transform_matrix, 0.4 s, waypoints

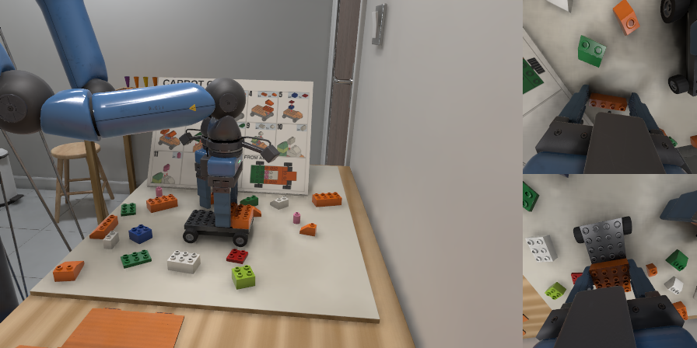R 546 23 59, 0 0 -100, -9 100 0, 63. L 481 164 23, 0 0 -100, -46 -89 0, 74. Base. Camera 743 -614 396, -18 91 -36, 98 20 1
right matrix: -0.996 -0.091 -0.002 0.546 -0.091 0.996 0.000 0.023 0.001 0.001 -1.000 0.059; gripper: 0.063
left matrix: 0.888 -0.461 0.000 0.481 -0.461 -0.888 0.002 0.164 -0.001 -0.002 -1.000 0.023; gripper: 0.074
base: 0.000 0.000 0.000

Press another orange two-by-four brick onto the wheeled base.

right matrix: -0.996 -0.092 -0.004 0.545 -0.092 0.996 0.005 0.023 0.003 0.005 -1.000 0.048; gripper: 0.053
left matrix: 0.888 -0.461 0.000 0.482 -0.461 -0.888 0.001 0.165 -0.001 -0.001 -1.000 0.023
